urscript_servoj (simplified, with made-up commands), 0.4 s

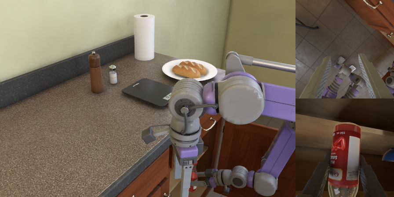R joints -10 62 159 2 17 -4, 600 -45 509, 86 18 -47, -20 98 0, 46. L joints 24 10 73 5 80 -157, 428 364 949, -1 0 -100, 73 -68 -1, 52. Torso joints 140. Camera 209 784 1455, 53 -69 -49, -79 -61 0
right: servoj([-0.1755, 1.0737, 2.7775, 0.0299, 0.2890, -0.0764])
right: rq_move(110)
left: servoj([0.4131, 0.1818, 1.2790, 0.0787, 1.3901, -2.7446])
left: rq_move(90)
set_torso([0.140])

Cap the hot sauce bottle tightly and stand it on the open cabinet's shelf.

right: servoj([-0.1411, 1.1972, 2.4900, 0.0149, 0.2876, -0.0509])
right: rq_move(142)
left: servoj([0.4131, 0.1818, 1.2802, 0.0786, 1.3904, -2.7446])
left: rq_move(89)
